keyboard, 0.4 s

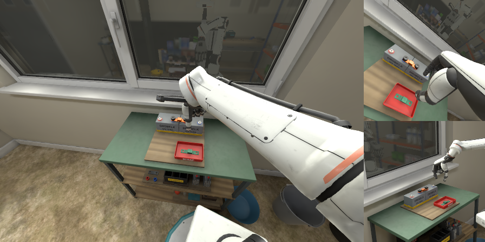R 37 413 436, -1 100 1, 13 -1 99, 37, tips 21 26 176, 21 107 178, 9 62 105, -14 56 94, -30 56 84. Camera 645, 0 68 73, 100 0 0

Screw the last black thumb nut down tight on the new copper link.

> d1 r1 s5
